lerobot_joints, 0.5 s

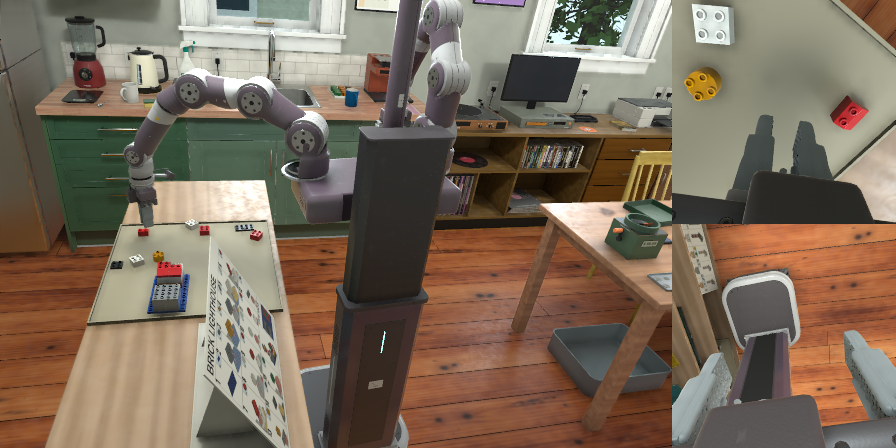R joints -4 -7 25 128 0 34 4, 304 -172 303, 0 0 -100, 0 -100 0, 94. L joints 66 59 17 70 0 34 44, 254 632 95, 0 1 -100, 94 34 0, 19. Torso joints 872. Base. Camera -1125 496 866, 82 -28 -50, -28 -96 8
{"right_j1.pos": -3.6, "right_j2.pos": -6.7, "right_j3.pos": 25.2, "right_j4.pos": 127.8, "right_j5.pos": 0.1, "right_j6.pos": 33.8, "right_j7.pos": 3.5, "right_grip.pos": 100, "left_j1.pos": 66.3, "left_j2.pos": 58.8, "left_j3.pos": 16.9, "left_j4.pos": 69.5, "left_j5.pos": -0.5, "left_j6.pos": 34.4, "left_j7.pos": 44.0, "left_grip.pos": 21, "t1.pos": 872.0, "forward.pos": 0.0, "left.pos": 0.0, "turn_left.pos": 0.0}

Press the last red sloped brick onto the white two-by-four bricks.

{"right_j1.pos": -3.6, "right_j2.pos": -6.7, "right_j3.pos": 25.2, "right_j4.pos": 127.8, "right_j5.pos": 0.1, "right_j6.pos": 33.8, "right_j7.pos": 3.6, "right_grip.pos": 100, "left_j1.pos": 61.3, "left_j2.pos": 70.9, "left_j3.pos": 11.2, "left_j4.pos": 55.9, "left_j5.pos": -0.3, "left_j6.pos": 41.7, "left_j7.pos": 28.4, "left_grip.pos": 21, "t1.pos": 872.0, "forward.pos": 0.1, "left.pos": 0.0, "turn_left.pos": 0.0}
